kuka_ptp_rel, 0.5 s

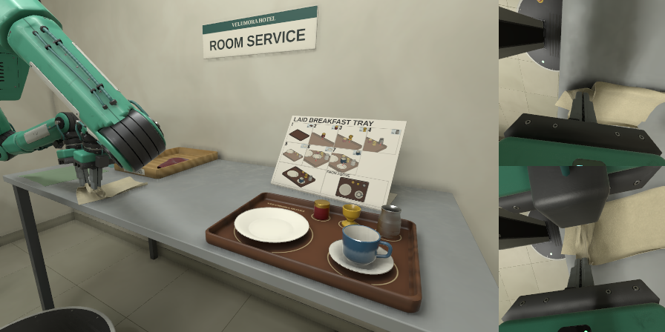R joints 13 47 -64 134 -144 84 162, 261 -143 56, -3 19 -98, 100 0 -3, 1. L joints 17 15 -71 118 -154 99 169, 272 -50 48, -3 -16 -99, 100 0 -3, 2. Torso joints 789. Base. Camera -182 -993 335, 83 49 -25, 51 -86 0

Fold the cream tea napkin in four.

R: PTP_REL {A1 5.71, A2 -2.18, A3 3.52, A4 -1.52, A5 8.80, A6 6.76, A7 -0.97}
R: GRIP(0.0)
L: PTP_REL {A1 3.14, A2 -1.81, A3 4.22, A4 -1.31, A5 6.04, A6 4.47, A7 -1.34}
L: GRIP(0.0)
